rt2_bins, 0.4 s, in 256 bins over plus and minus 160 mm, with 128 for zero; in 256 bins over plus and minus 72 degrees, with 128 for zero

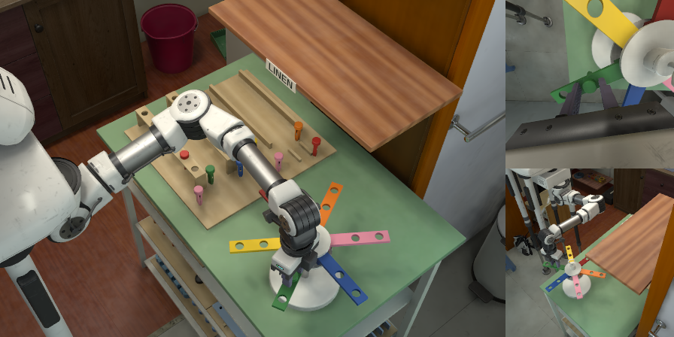R 586 -380 190, 0 0 -100, 97 26 0, 33. Camera 84 -879 1411, 39 50 -77, 80 -60 1

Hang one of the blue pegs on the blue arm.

0 127 144 145 128 128 128 167
